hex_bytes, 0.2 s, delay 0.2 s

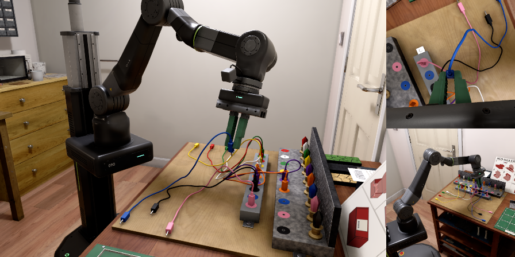R 95 242 658, -23 94 -24, -82 -5 58, 11. Camera 407, 0 30 95, 100 0 0

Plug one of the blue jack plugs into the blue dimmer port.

6E275596E82B91684AFFF
